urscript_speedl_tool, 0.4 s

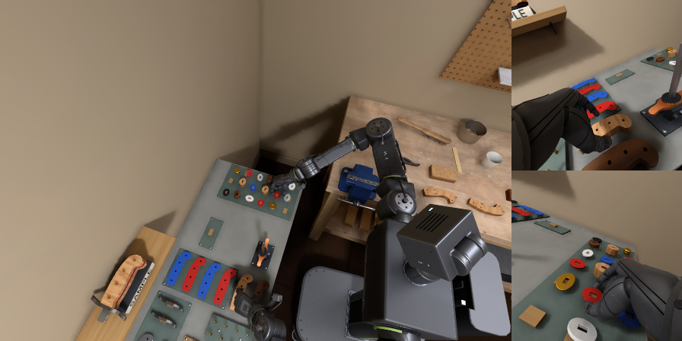R 87 1115 543, -18 90 -39, -94 -3 35, 14, tips 13 21 104, 14 57 105, 5 37 60, -8 34 53, -18 32 48. L -35 1039 128, 10 92 39, 93 5 -37, 24, tips 13 -14 104, 13 -64 106, 6 -36 62, -8 -34 55, -18 -33 50. Base. Camera 1122, -1 86 51, 100 1 0

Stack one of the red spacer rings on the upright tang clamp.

speedl(in_tool([0.086, -0.003, -0.043, 0.00, 0.00, 0.00]), a=5) # right
rq_move(255) # right
set_thumb([0.000, 0.000, 0.000]) # right
set_index([0.000, 0.000, 0.000]) # right
set_middle([0.000, 0.000, -0.008]) # right
set_ring([0.000, 0.000, -0.004]) # right
set_little([0.001, 0.002, -0.005]) # right
speedl(in_tool([0.000, 0.000, 0.000, 0.00, 0.00, 0.00]), a=5) # left
rq_move(180) # left
set_thumb([0.000, 0.000, 0.000]) # left
set_index([0.000, 0.000, 0.000]) # left
set_middle([0.000, 0.000, 0.000]) # left
set_ring([0.000, 0.000, 0.000]) # left
set_little([0.000, 0.000, 0.000]) # left
set_base([0.000, 0.000, 0.000])
